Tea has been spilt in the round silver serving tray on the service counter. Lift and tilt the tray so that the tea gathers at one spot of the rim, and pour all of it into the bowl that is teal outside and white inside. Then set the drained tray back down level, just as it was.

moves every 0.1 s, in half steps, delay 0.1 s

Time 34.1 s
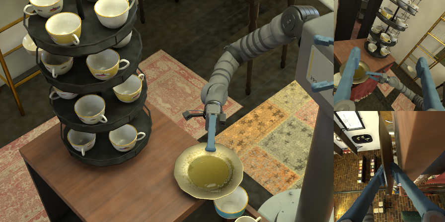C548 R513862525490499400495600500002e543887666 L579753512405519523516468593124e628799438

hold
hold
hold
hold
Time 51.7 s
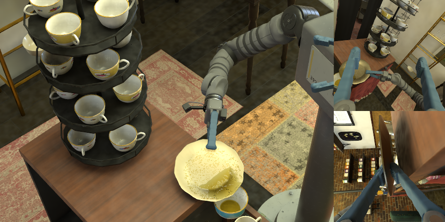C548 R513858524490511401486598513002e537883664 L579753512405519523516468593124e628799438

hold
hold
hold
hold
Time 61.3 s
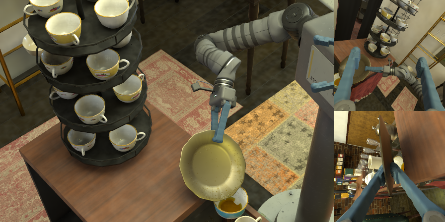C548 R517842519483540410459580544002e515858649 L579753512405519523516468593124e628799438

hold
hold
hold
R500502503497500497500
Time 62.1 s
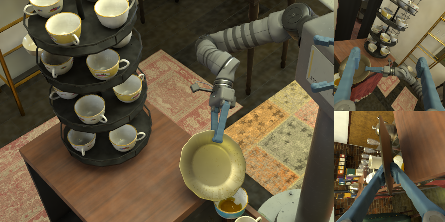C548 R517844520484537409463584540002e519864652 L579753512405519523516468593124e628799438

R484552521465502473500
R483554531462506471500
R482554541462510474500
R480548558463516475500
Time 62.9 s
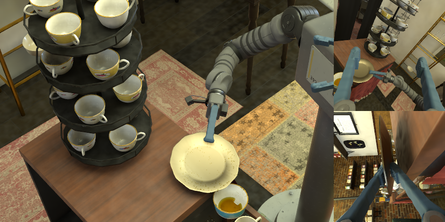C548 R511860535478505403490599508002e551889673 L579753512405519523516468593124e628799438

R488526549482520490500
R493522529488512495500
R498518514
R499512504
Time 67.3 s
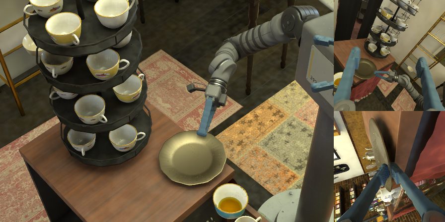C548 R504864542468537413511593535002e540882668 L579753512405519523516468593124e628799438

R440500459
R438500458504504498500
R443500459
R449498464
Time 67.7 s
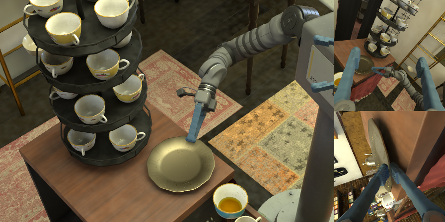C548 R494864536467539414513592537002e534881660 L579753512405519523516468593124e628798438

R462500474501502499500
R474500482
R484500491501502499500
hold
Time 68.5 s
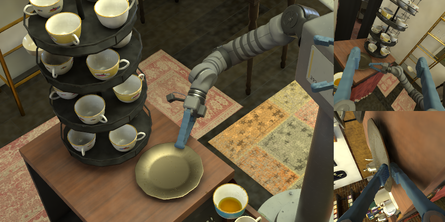C548 R488864531467540415514591538002e531880655 L579753512405519523516468593124e628799438

hold
hold
hold
R503502506
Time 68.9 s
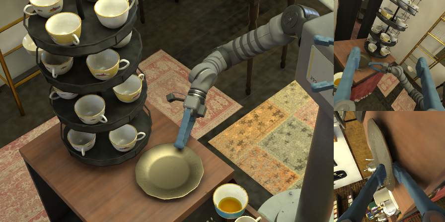C548 R488864531467540415514591538013e531880655 L579753512405519523516468593124e628799438

R505500512
R510498525
R513492536503500500500
R515472543510500495500
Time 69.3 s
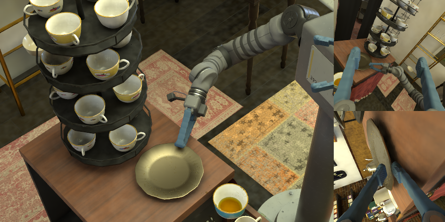C548 R489864534467540415514591538013e532880659 L579753512405519523516468593124e628799438

R515450543518500492500e460444518
R515426540526500489500
R516414536530500487500
R514420532529500489500
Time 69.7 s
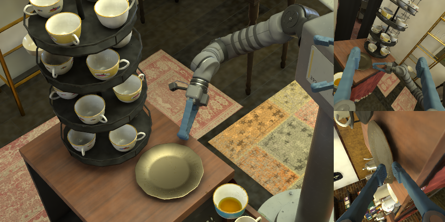C548 R491856540468550419518587546013e524868660 L579753512405519523516468593124e628799438

R511436526524500489500
R507460517
hold
hold
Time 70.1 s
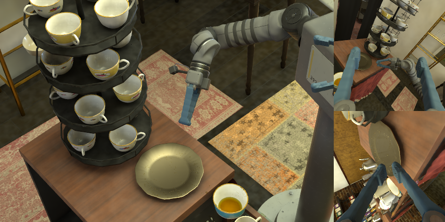C548 R493846544471560426522580556013e517857659 L579753512405519523516468593124e628799438

hold
hold
R499494501500500500540
R500484503500500500540
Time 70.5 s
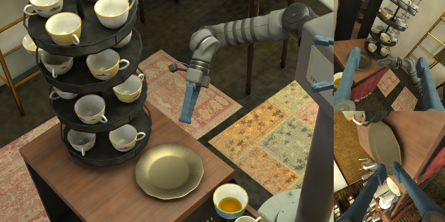C548 R493845544471561426523579557013e516856659 L579753512405519523516468593124e628799438

R502468507500500500540
R503454511500500500540
R505438515500500500540e484462494
R507428517500500500540e480456493
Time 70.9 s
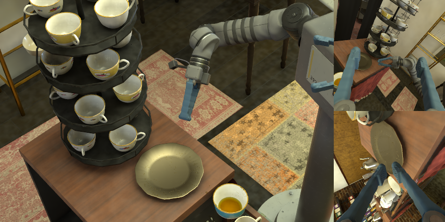C548 R493840546471561426523579557013e515852659 L579753512405519523516468593124e628799438

R507426517500500500540e481454491
R508434515500500500540e484454494
R505448512501500499540e487464496
R503464508500500500540
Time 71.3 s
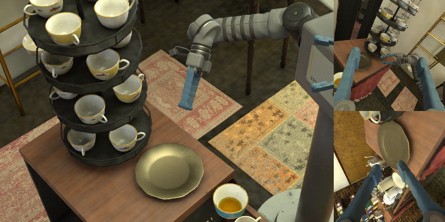C548 R494829548471561426523579557053e512845658 L579753512405519523516468593124e628799438

R502480504500500500540
R501490501500498500540
R501496501500498500540
R500500500500500500536
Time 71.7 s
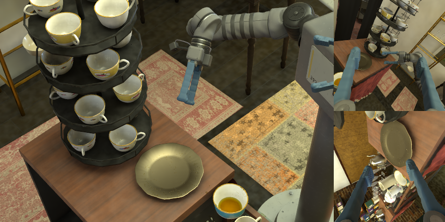C548 R495825549471561426523579557101e511843657 L579753512405519523516468593124e628799438

hold
R500500500
hold
hold
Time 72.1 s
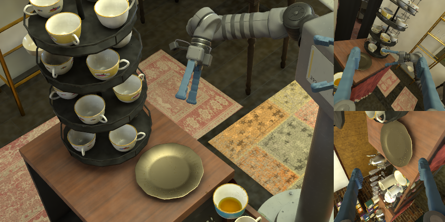C548 R495825549471561426523579557124e511843657 L579753512405519523516468593124e628799438

hold
hold
hold
hold
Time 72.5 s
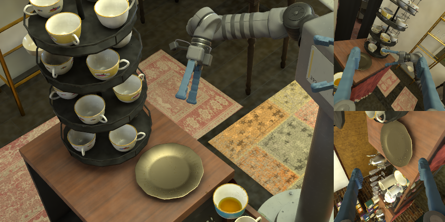C548 R495825549471561426523579557124e511843657 L579753512405519523516468593124e628799438

hold
hold
hold
hold
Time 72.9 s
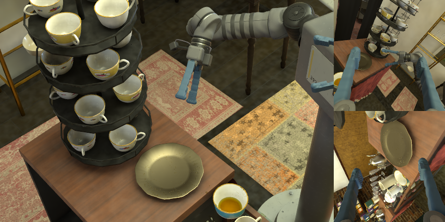C548 R495825549471561426523579557124e511843657 L579753512405519523516468593124e628799438

hold
hold
hold
hold
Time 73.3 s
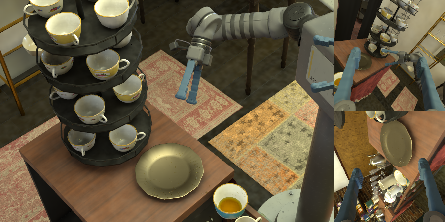C548 R495825549471561426523579557124e511843657 L579753512405519523516468593124e628799438

done
